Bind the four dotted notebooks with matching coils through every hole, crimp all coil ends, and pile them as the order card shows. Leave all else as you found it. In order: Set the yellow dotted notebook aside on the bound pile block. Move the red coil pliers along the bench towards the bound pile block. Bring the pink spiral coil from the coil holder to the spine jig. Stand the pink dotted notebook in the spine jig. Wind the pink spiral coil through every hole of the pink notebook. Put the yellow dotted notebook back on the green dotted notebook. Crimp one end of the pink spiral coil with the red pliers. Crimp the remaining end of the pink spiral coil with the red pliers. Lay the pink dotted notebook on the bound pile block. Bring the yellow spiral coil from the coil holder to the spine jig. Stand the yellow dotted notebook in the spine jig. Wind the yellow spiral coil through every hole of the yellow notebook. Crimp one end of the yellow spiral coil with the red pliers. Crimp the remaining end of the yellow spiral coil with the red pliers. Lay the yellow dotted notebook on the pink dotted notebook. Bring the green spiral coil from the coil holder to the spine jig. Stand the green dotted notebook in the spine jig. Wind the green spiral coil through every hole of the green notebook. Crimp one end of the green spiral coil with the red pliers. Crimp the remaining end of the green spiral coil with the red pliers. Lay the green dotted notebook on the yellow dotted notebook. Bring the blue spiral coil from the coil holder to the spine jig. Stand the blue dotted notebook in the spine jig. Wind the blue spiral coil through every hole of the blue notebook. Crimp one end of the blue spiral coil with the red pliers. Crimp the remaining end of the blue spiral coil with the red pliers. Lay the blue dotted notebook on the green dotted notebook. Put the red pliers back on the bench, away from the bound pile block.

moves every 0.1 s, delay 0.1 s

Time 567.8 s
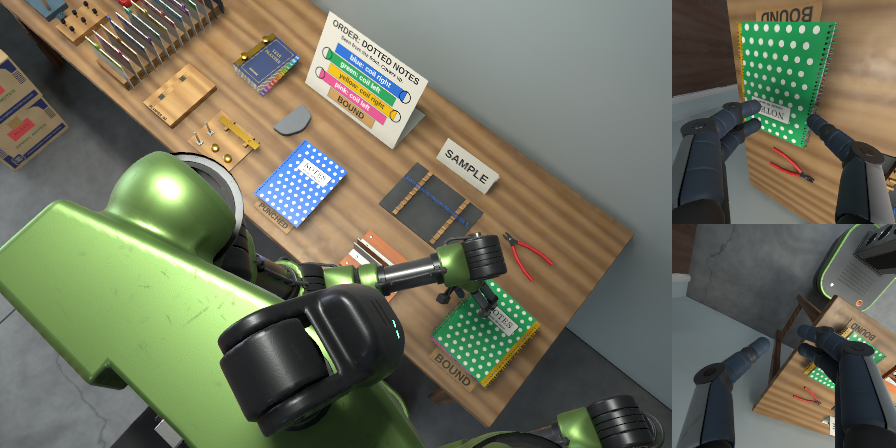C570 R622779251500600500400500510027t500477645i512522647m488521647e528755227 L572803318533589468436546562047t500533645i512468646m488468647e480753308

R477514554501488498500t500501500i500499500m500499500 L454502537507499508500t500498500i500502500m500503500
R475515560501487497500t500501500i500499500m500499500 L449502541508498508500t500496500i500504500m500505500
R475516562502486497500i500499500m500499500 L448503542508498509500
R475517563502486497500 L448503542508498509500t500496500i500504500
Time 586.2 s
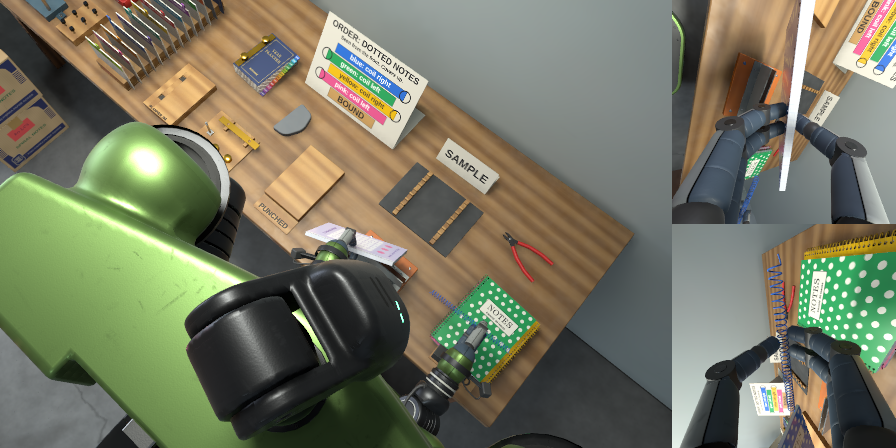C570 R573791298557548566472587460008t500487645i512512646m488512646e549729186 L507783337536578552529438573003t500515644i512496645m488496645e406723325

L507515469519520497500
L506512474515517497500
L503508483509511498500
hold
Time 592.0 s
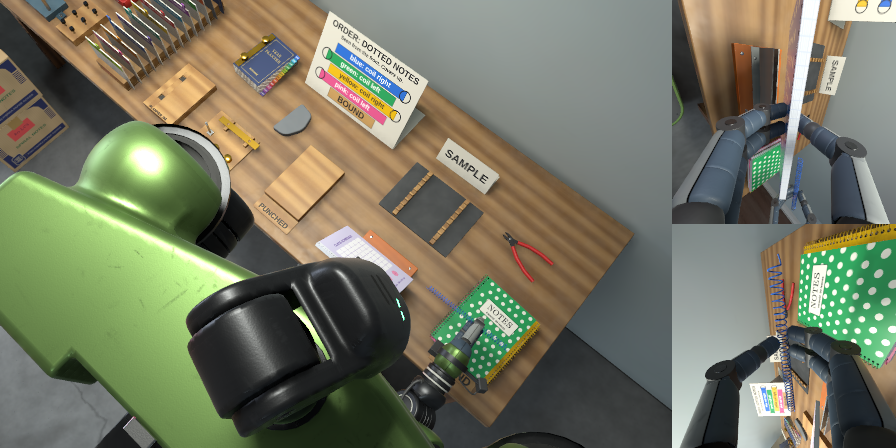C570 R571791300557549566471587461008t500487645i512512646m488512646e551730188 L508790328550567555545426550002t500516644i512496645m488497645e420724342

hold
Lt500480490i500513493m500514493
hold
hold
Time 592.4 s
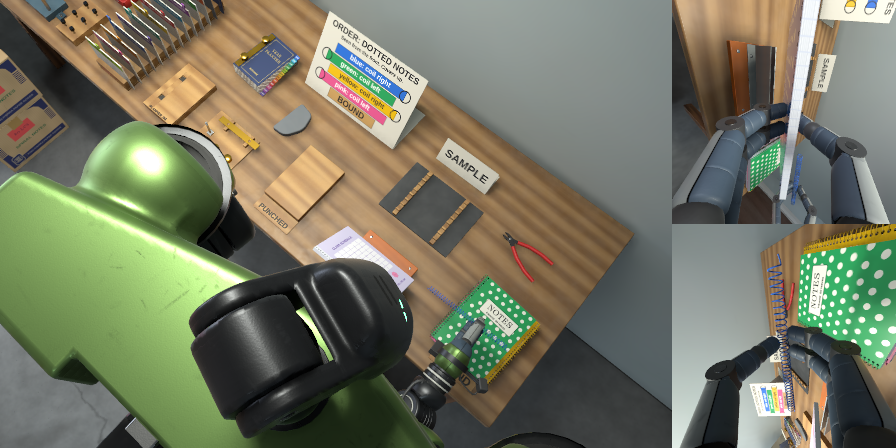C570 R571791300557549566471587461008t500487645i512512646m488512646e551730188 L508790327552564557543423548002t500516644i512496645m488497645e422725342

hold
hold
hold
L500500500
hold
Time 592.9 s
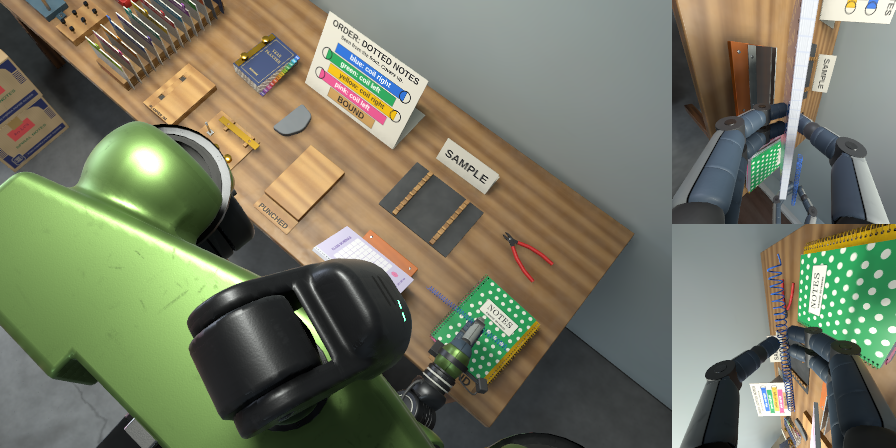C570 R571791300557549566471587461008t500487645i512512646m488512646e551730188 L508790327551564557543424548002t500516644i512496645m488496645e422725342

hold
hold
L503506502497501503500
L506512505494501506500
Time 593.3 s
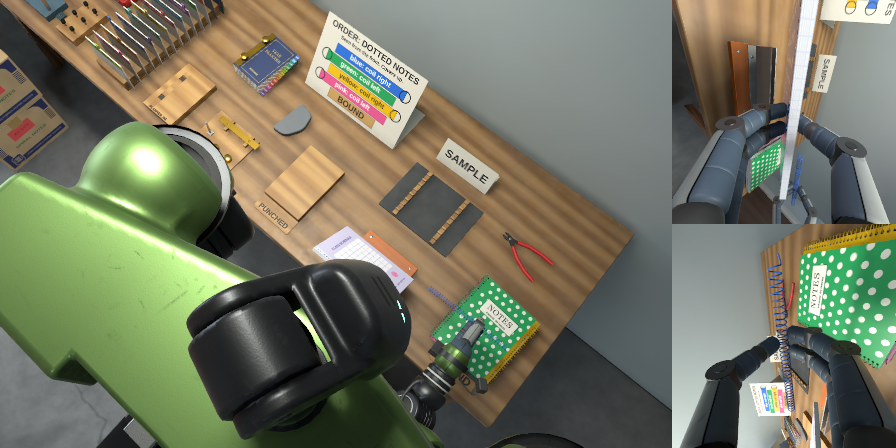C570 R571791300557549566471587461008t500487645i512512646m488512646e551730188 L508790327551565557543424548002t500516644i512496645m488496645e421725342

L506515506494501506500
L504513504495501505500
L502509502494501506500
L502504502491500509500
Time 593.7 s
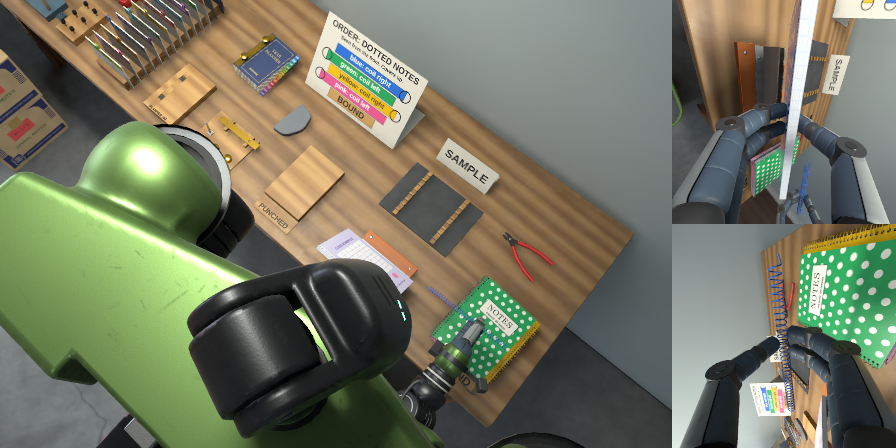C570 R571791300557549566471587461008t500487645i512512646m488512646e551730188 L510795329547571552549430552002t500516644i512496645m488496645e413725333

L504497505488500511500
L507492508486500512500
L510488510486500512500
L511487511486500512500
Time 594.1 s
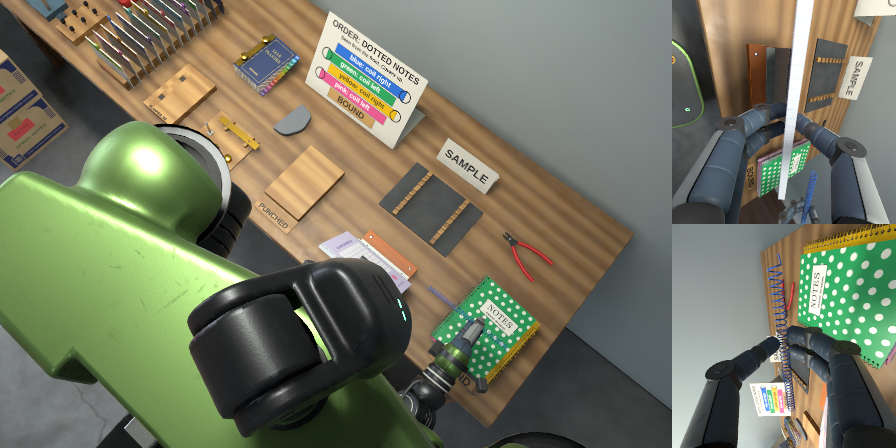C570 R571791301557549566471587461008t500487645i512512646m488512646e551730188 L511795331537584541557445561002t500515644i512496645m488496645e404724315

L513488512486500512500
L514489514486500512500
L515491517485500512500
L516493518485501513500
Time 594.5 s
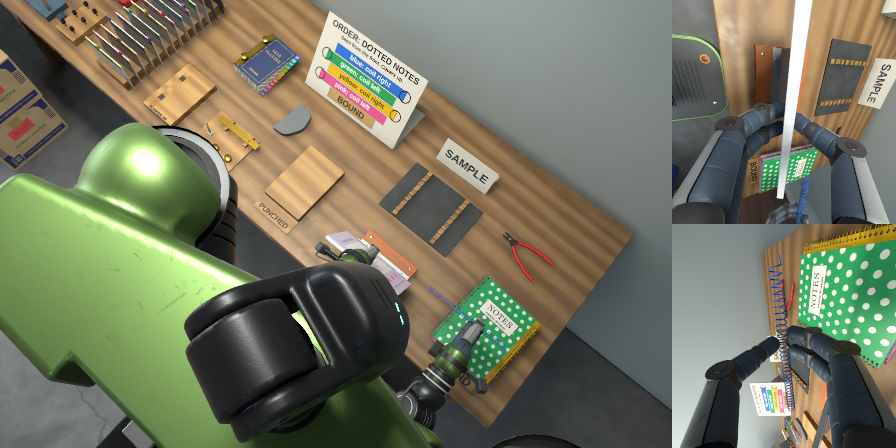C570 R571791300557549566471587461008t500487645i512512646m488512646e551730188 L515792334524593526563465569002t500515644i512496645m488496645e409727295

L517496519485501514500
L517500518485501514500
L517504517486501513500
L515508516487501511500
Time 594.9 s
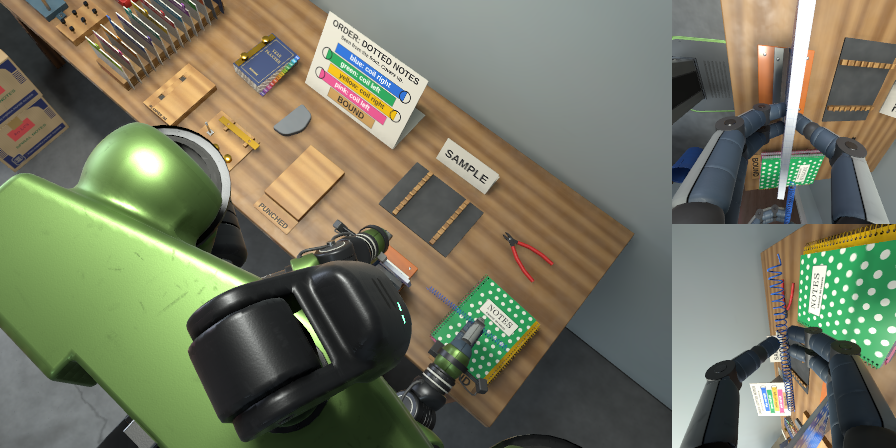C570 R571791300557549566471587461008t500487645i512512646m488512646e551730188 L520791340509599509567487573002t500515644i512496645m488496645e426734290

L510506511
L504503506496500504500
hold
hold
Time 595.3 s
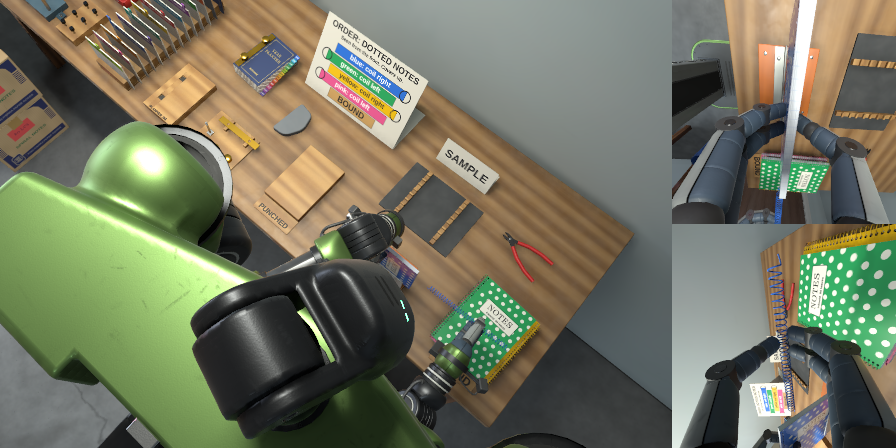C570 R572791300557549566471587461008t500487645i512512646m488512646e551730188 L523793344501600499568500574002t500515644i512496645m488496645e434737292

hold
hold
R496500503 L500507500500500499500
R493500506499500500500 L500513500
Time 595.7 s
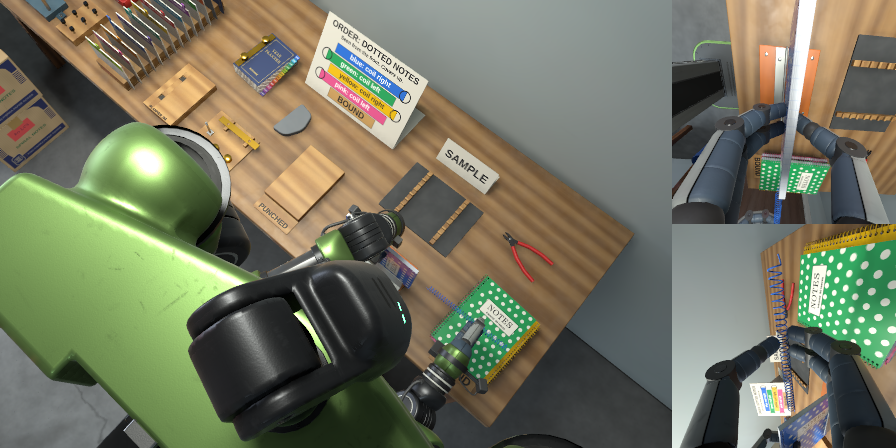C570 R571791300557549566471587461008t500487645i512512646m488512646e551730188 L523793343500600500568500574002t500515644i512496645m488496645e434737292

R490500508 L499516500
R490500508499500499500 L499514500
R492500506 L499511500
L499508500
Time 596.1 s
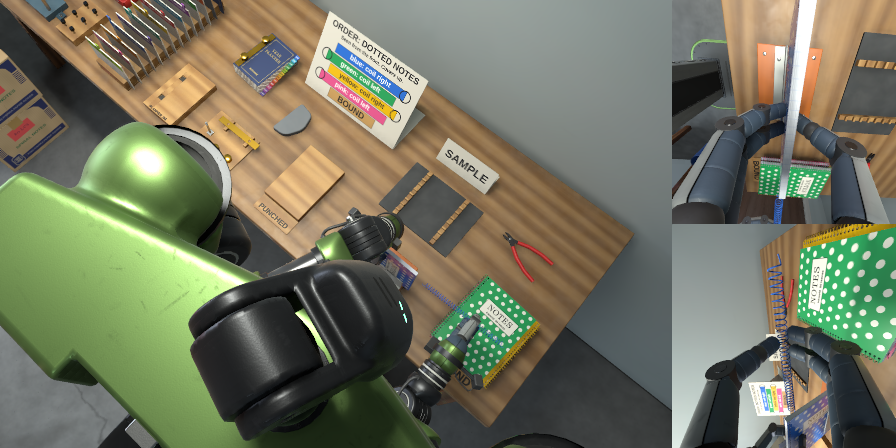C570 R569791303557549565471587460008t500487645i512512646m488512646e554731192 L523798343501600499568500574002t500515644i512496645m488496645e434737292

L500505500
hold
hold
hold
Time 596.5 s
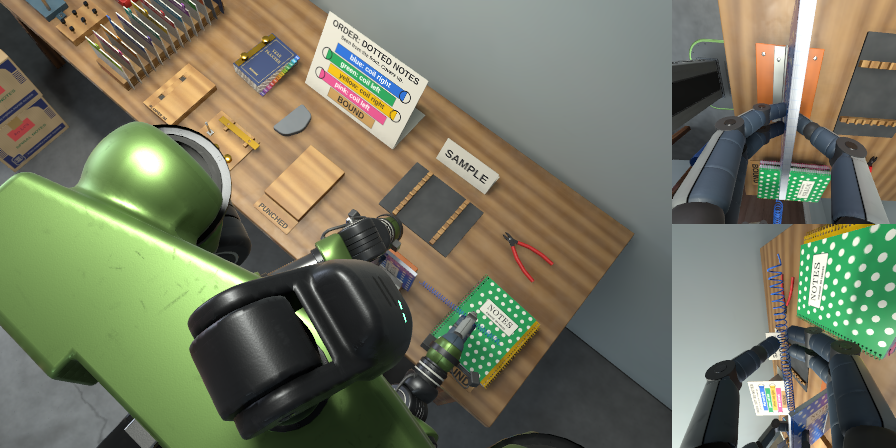C570 R568791303558549565471587460008t500487645i512512646m488512646e554731192 L523800344501600499568500574002t500515644i512496645m488496645e434737292

hold
Lt500480490i500513494m500514493
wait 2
R499499500
R497499502501500501500
R495499504501499501500i500496499
R494499505501499501500
R495499504
R495500504
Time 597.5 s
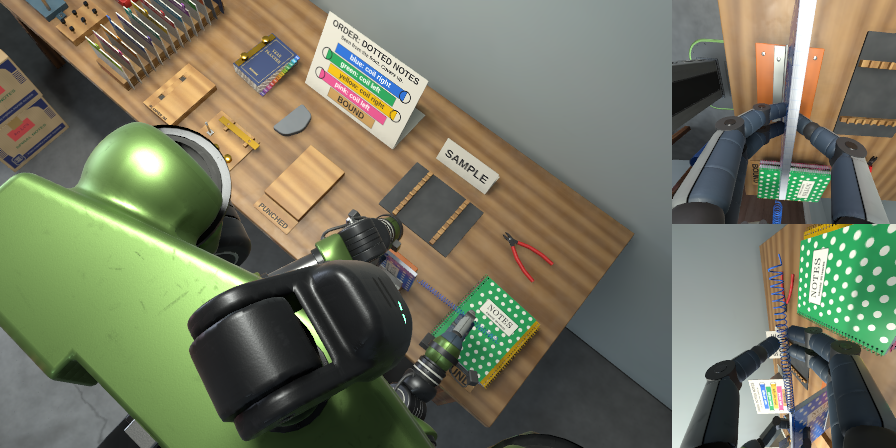C570 R567791304557549566471587460008t500487645i512512646m488512646e555731193 L523800343501600499568500574002t500515644i512496645m488496645e434737292

R495500504
hold
R498499503
hold
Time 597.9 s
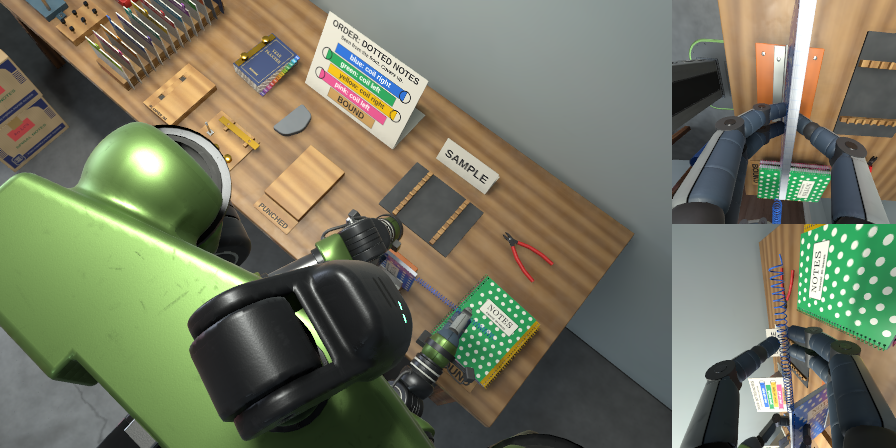C570 R565791306557549566471587460008t500487645i512512646m488512646e555732195 L523800343501600499568500574002t500515644i512496645m488496645e434737292

R499500502
R499500502
hold
R499499502
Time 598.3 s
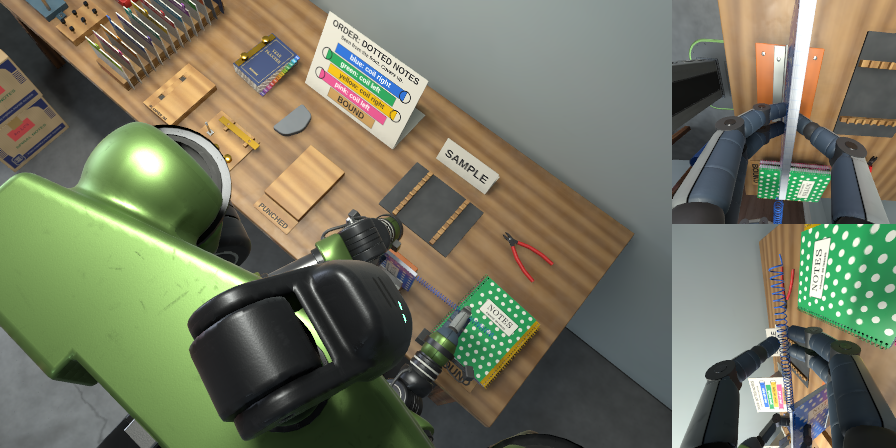C570 R565791306556549566471587460008t500487645i512512646m488512646e555732195 L523800343501600499568500574002t500515644i512496645m488496645e434737292

hold
hold
R499500501
R498500501
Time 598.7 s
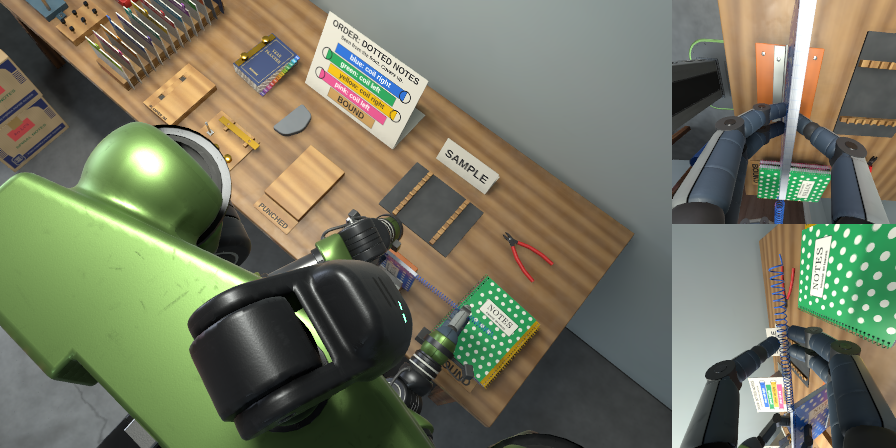C570 R565791307556549566471587460008t500487645i512512646m488512646e555732195 L523800343501600499568500574002t500515644i512496645m488496645e434737292

R498500501
hold
R498500501
hold
hold
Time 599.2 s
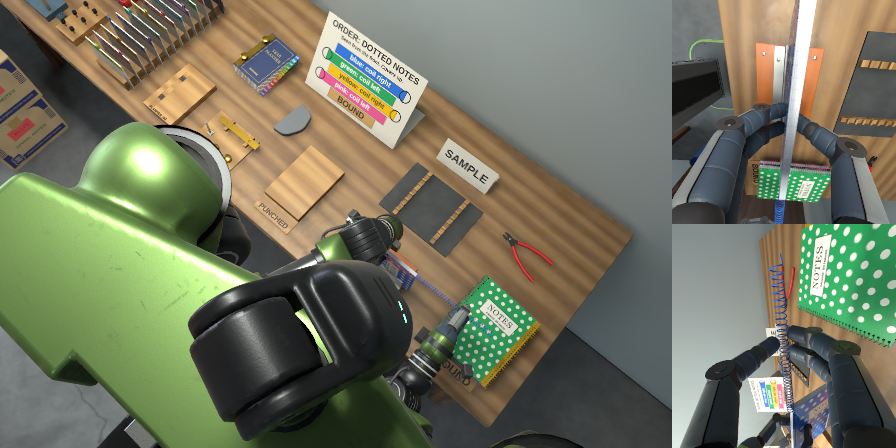C570 R565791307557549566471587460008t500487645i512512646m488512646e555733196 L523800344501600499568500574002t500515644i512496645m488496645e434737292

R500500500
hold
Rm500495498
R499499500
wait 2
R500499501495500505500
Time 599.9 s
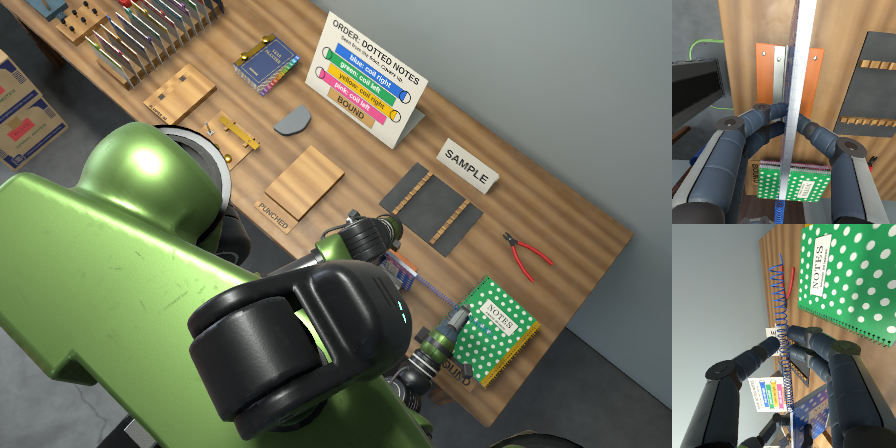C570 R565791307557549566471587460008t500487645i512512646m488512646e555733196 L523800344501600499568500574002t500515644i512496645m488496645e434737292

R500499501489501511500
R500498502484501515500
R500497501483501516500
R500497501482501515500
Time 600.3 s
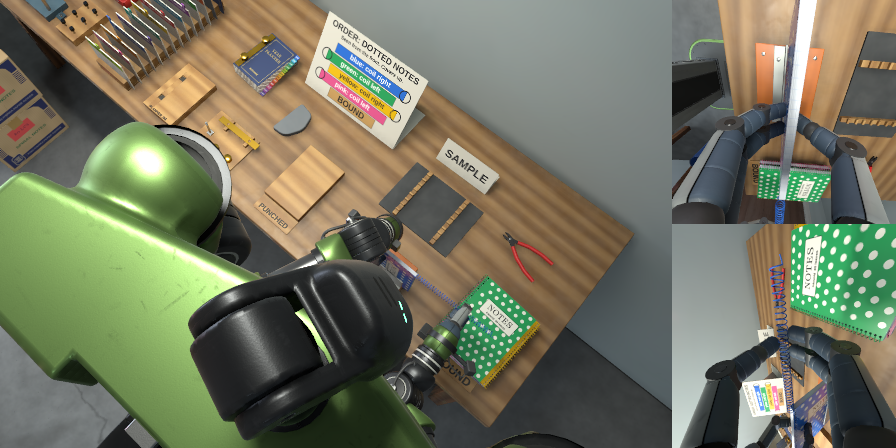C570 R565791307551563559461577450008t500487645i512512647m488512646e552731192 L523800344501600499568500574002t500515644i512496645m488496645e434737292

R500497501482501515500
R500497502482501515500
R501497502483500516500
R501497503483500516500
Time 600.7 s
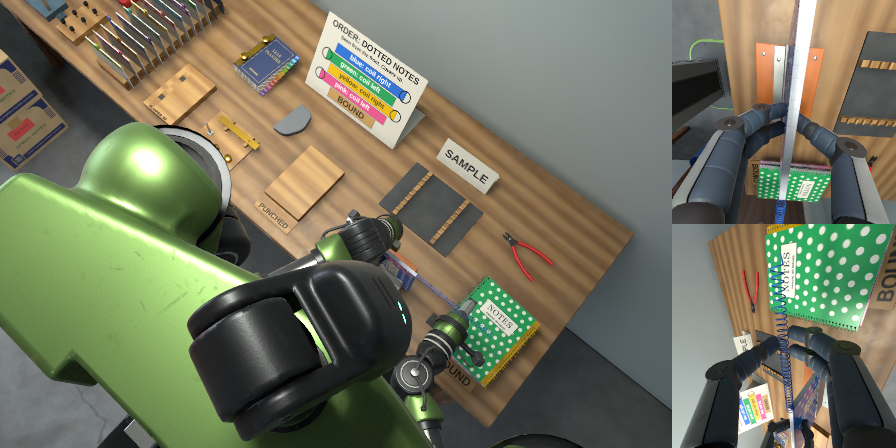C570 R565791307539582543448557437008t500487645i512512647m488512646e546731191 L523800343501600499568500574002t500515644i512496645m488496645e434737292

R501498503482500516500
R501498502482501516500
R500499502482501516500
R500499502482501516500
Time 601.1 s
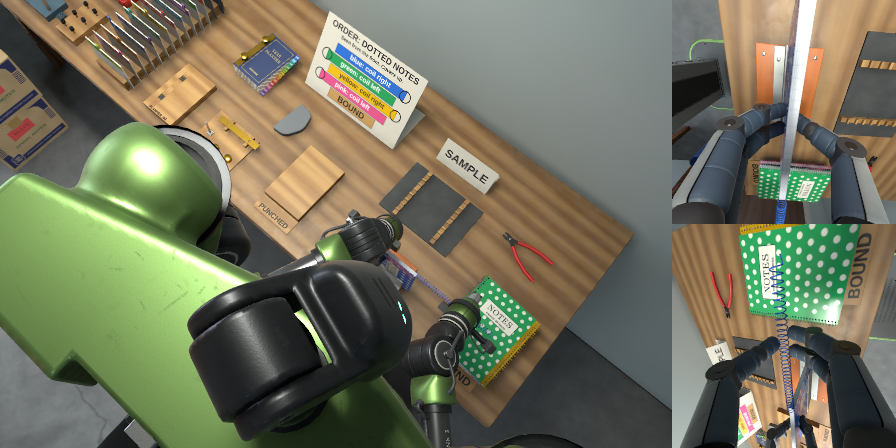C570 R565791308523594524439533428008t500487645i512512647m488512646e539734197 L523800343501600499568500574002t500515644i512496645m488496645e434737292

R500499503482500515500
R501499503482500516500
R501500503482500516500
R501500502482500516500
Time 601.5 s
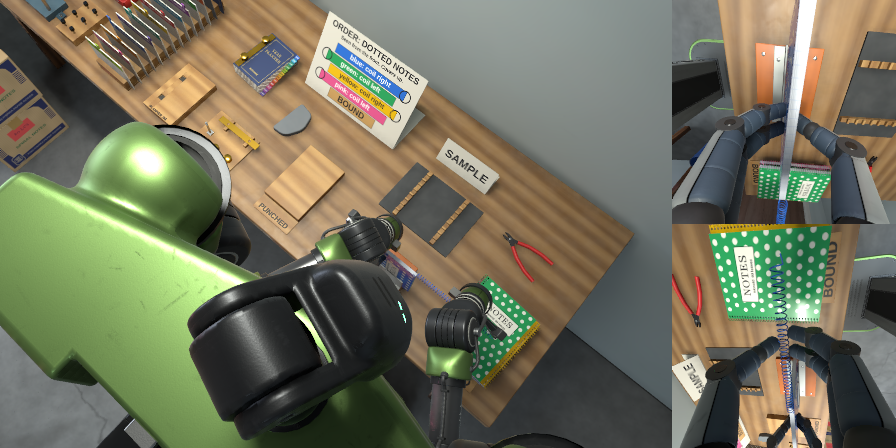C570 R565791308505600504435507425008t500487645i512512647m488512646e536738209 L523800344501600499568500574002t500515644i512496645m488496645e434737292

R501500502481501516500
R500500502481501516500
R501501502481501516500
R501501502482501515500
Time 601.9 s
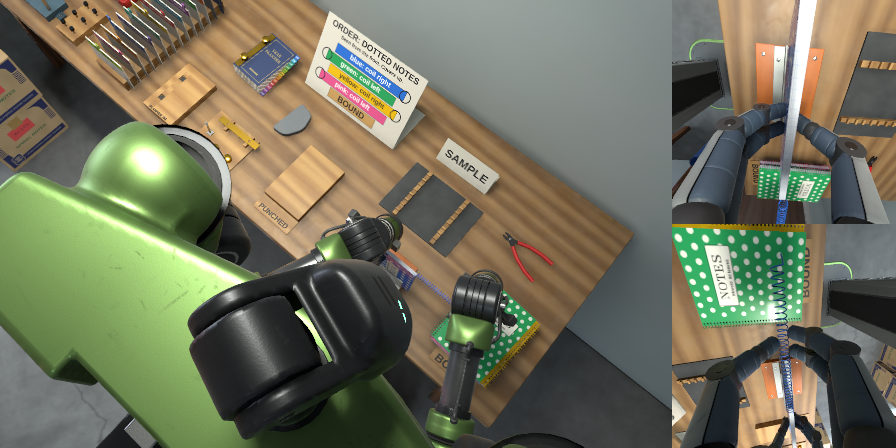C570 R565791308487598483436479427008t500487645i512512647m488512646e538740224 L523800344501600499568500574002t500515644i512496645m488496645e434737292

R501501502482501515500
R500501501482501515500
R500501501481501516500
R500501501481501516500
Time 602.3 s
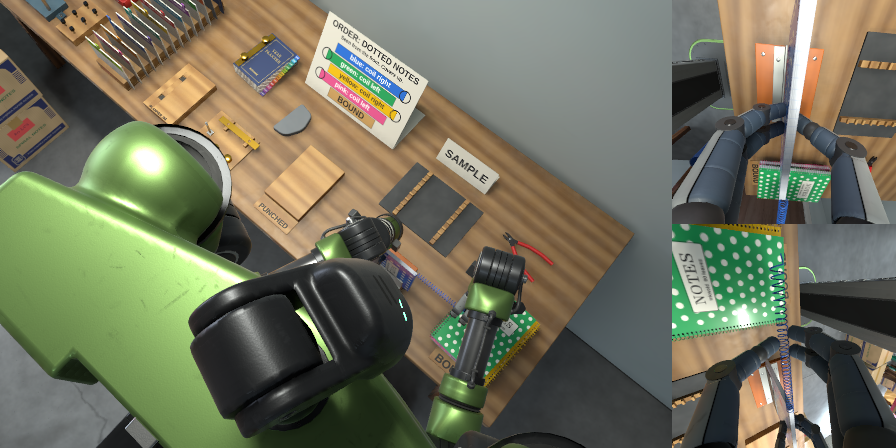C570 R566791309471589464441454434008t500487645i512512647m488512646e543740238 L523800344501600499568500574002t500515644i512496645m488496645e434737292

R501501502481501516500i500494498 Lt500479489i500512495
R500502501482501515500
R500502501482501515500
R500503501482501515500
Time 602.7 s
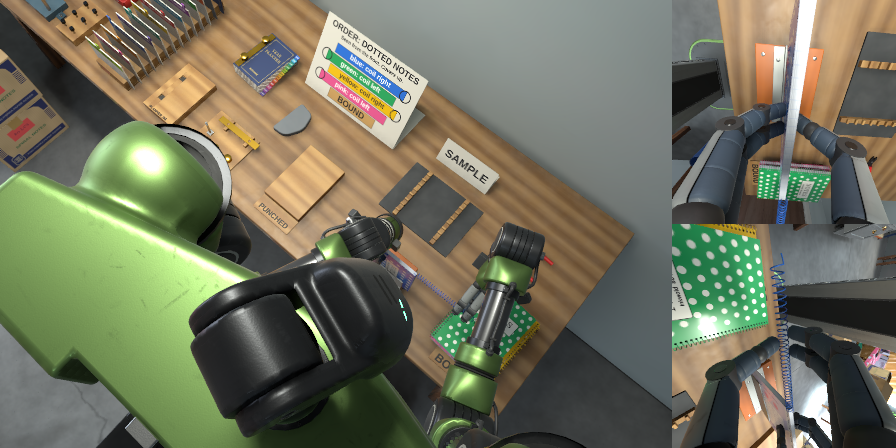C570 R566791309455572447451431447008t500487645i512512647m488512646e549738251 L523800344501600499568500574002t500515644i512495645m488496645e434737292

R500502501481501515500
R500503500481501515500
R500503500481501515500
R499503500482502515500
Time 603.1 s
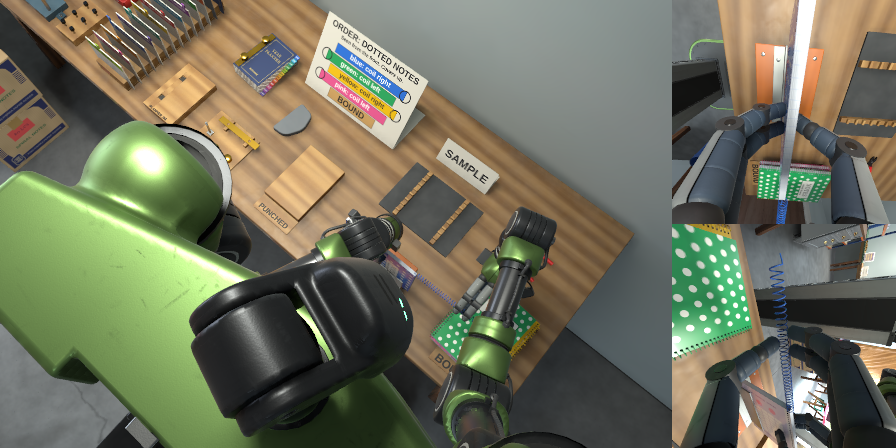C570 R566791309444550434465414464008t500487645i512512647m488512646e556734264 L523800344501600499568500574002t500515644i512495645m488496645e434737292

R500502500483502514500m500496499
R499501499488501510500
hold
Ri500495498
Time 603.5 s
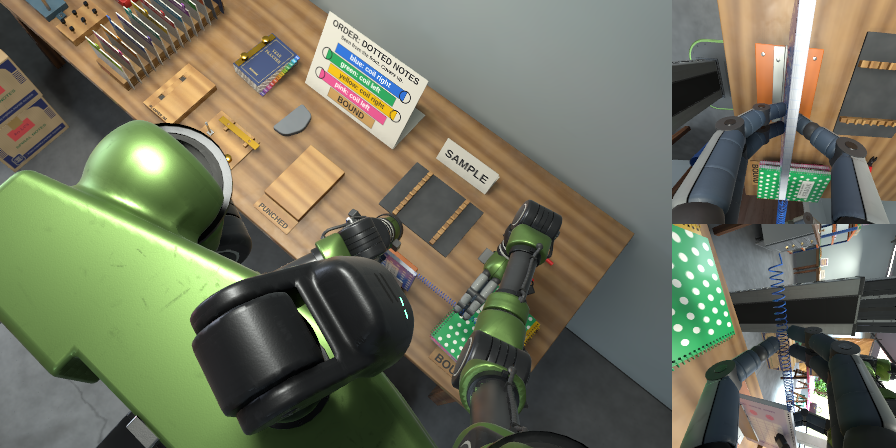C570 R566791309437529428479404481008t500487645i512512646m488512646e562728274 L523800344501600499568500574002t500515644i512495645m488496645e434737292

hold
hold
hold
Lt500489496i500507498m500507497
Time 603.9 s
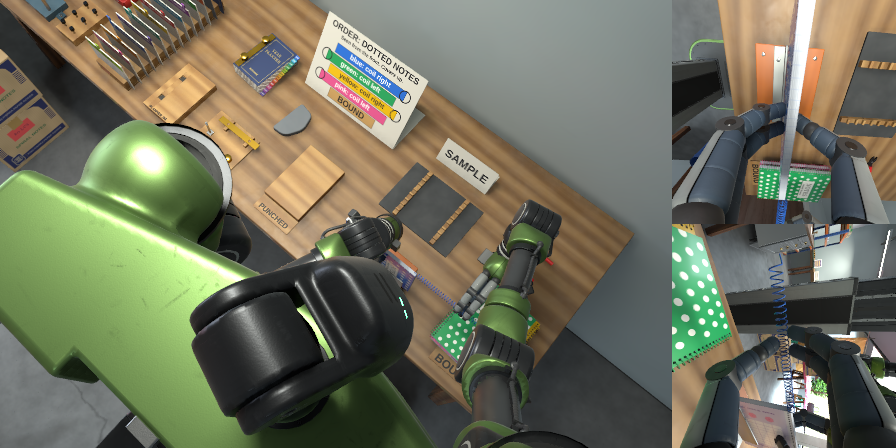C570 R566792309437528428479404481008t500487645i512512647m488512646e562728274 L523800344501600499568500574002t500515644i512495645m488496645e434737292

Lt500501500i500501500m500501500
Lt500502500i500499500m500499500
Lt500503500i500497500m500498500
Lt500503500i500496500m500496500
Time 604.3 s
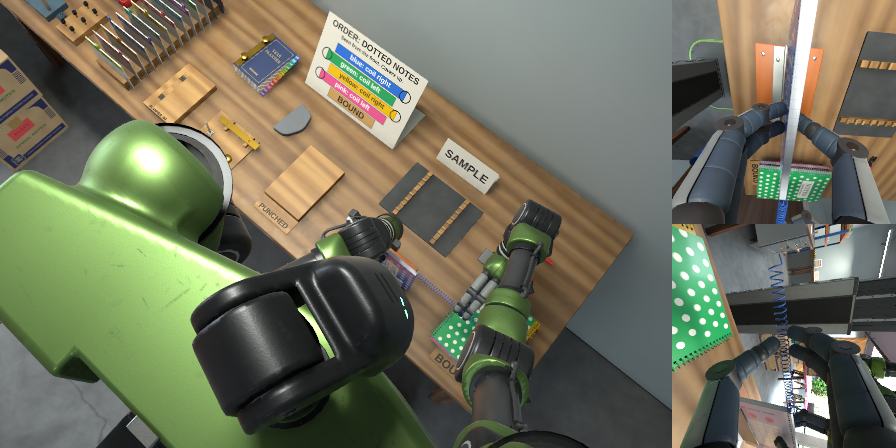C570 R566792309437528428479404481008t500487645i512512646m488512646e562728274 L523800344501600499568500574007t500518644i512494646m488494646e434737292

Lt500508500i500487500m500487500
Lt500508501i500487501m500485501
Rt500505499 Lt500505501i500489501
Lt500500501i500494501
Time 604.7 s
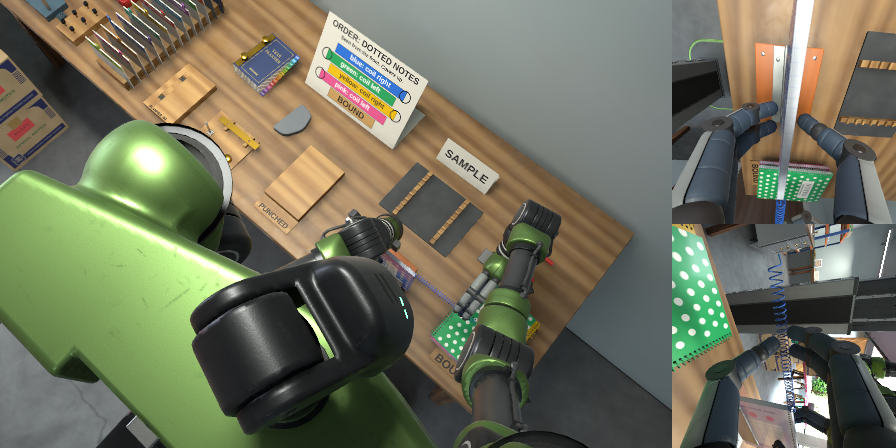C570 R566792309437528428479404481008t500487645i512512646m488512647e562728274 L523800344501600499568500574027t500525645i512482647m488481646e434737292

Lt500498501i500497500
Rt500505498i500496498 L505496495i500498500
Rt500504498m500497499 L515489487
Ri500497498 L528482478
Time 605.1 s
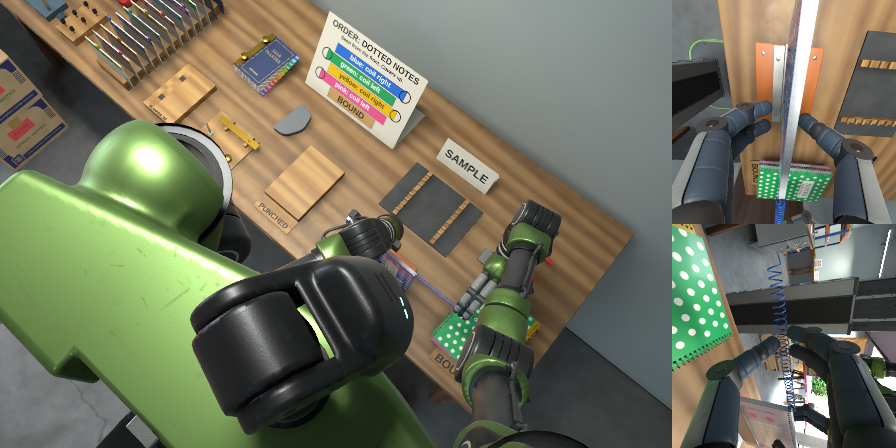C570 R566792309437528428479404481008t500487645i512512646m488512647e562728274 L525799342501600499568500574028t500524646i512479647m488479646e434737293

Rt500503499i500497499 L538476469
Rt500505499i500496499m500496499 L546477462500499499500
R501500499t500506497i500495498m500495498 L549484457500498498500
R501500498t500506497 L544492459504497494500
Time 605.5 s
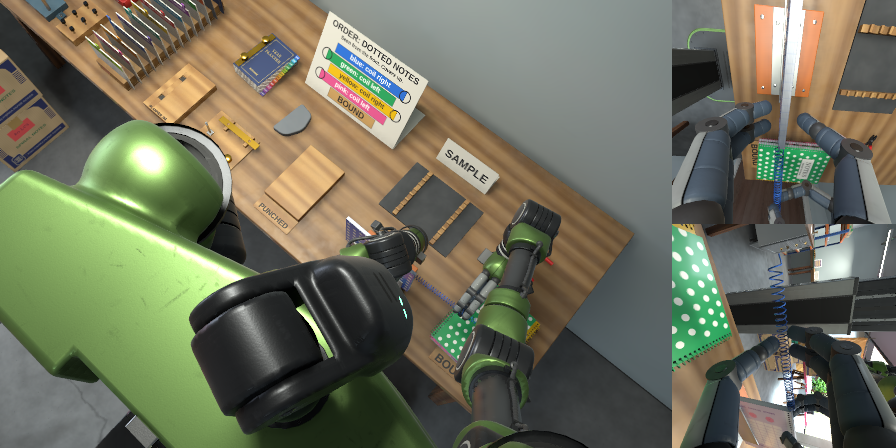C570 R566792309437528428479404481008t500487645i512512646m488512647e562728274 L539792332502600500567499574028t500523646i512478647m488478646e441739300

R502499497 L534498465512496487500
R501499497t500506498i500494498 L520501475519497481500
R501499497t500508498i500493498m500494498 L509501484524498477500
Rt500509497m500493498 L501502490527499476500
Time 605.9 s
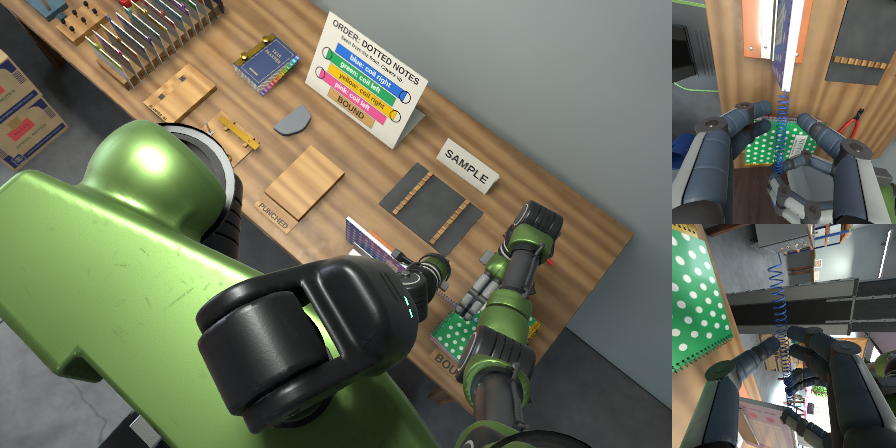C570 R567792309437528428479404481008t500487645i512512646m488512646e562728273 L548792323518597518562474574028t500523646i512478647m488478646e441739304

L499501493528499475500
Rt500508497 L499502495529499475500
Rt500506498i500494498m500494498 L500502495528500475500
Ri500495498m500495498 L501502495529500475500
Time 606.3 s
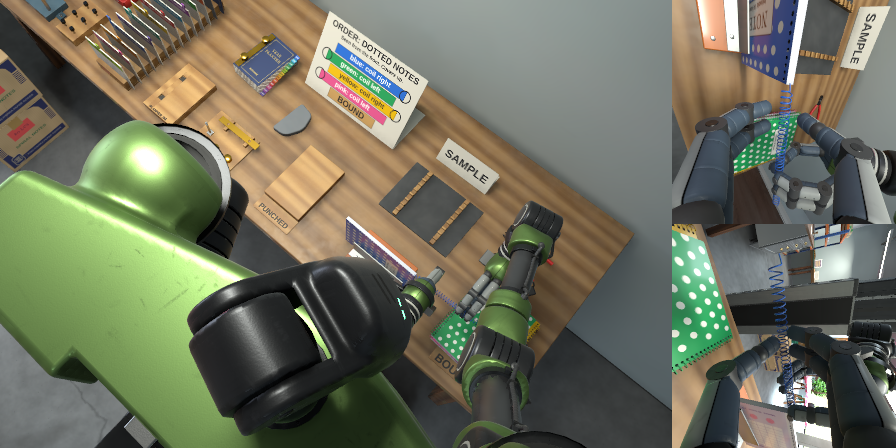C570 R567792309437528428479404481007t500487645i512512646m488512647e562728274 L548792322542577548548436560028t500523646i512478647m488478646e437738310

Rt500505498 L501502495529500475500
Ri500496498m500496498 L500502495529499474500
R499499498t500504499i500496499m500496499 L500503495528499474500
L500503495526499477500
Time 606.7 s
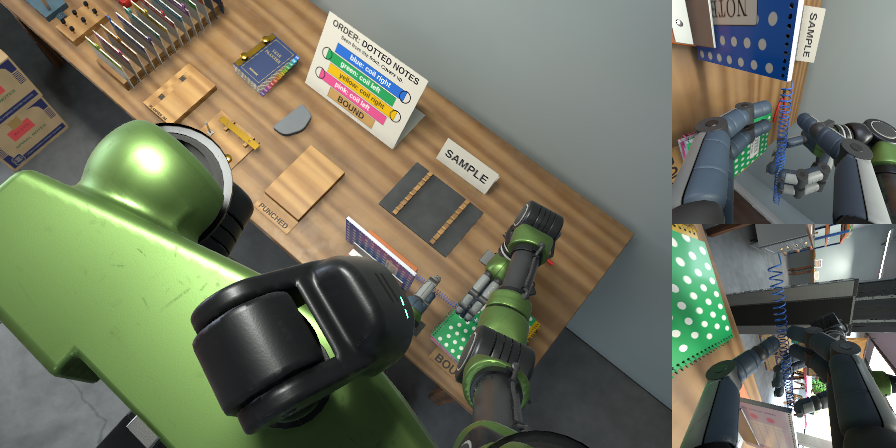C570 R567792308437528428479404481008t500487645i512512646m488512646e562728273 L549793321559542569525409534028t500523646i512478647m488478646e446740309

Rt500505498 L501502495523500481500
L501501496516500487500
Rm500497499 L500500498509500492500
Rt500503499i500497499
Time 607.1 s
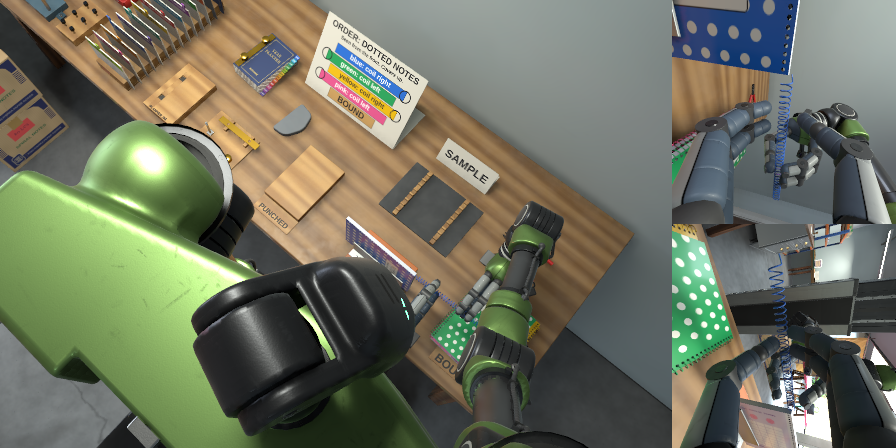C570 R567792308437528428479404481008t500487645i512512647m488512647e562728273 L550792320565515575507401514028t500523646i512478647m488478646e458741303

hold
hold
hold
hold
